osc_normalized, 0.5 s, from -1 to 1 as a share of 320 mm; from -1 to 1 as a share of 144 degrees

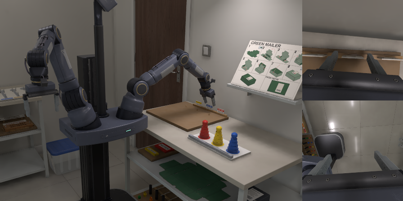R 281 -428 327, 0 0 -100, 0 -100 0, 110. L 65 840 81, 0 37 -93, 100 -2 0, 74. Base. Camera 1526 -768 754, -77 56 -30, 59 81 1

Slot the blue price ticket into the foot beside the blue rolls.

[0.000, 0.000, 0.000, 0.000, 0.000, 0.000, -1.00, 0.006, -0.002, -0.012, 0.000, 0.000, 0.004, -0.35, 0.000, 0.000, 0.000]
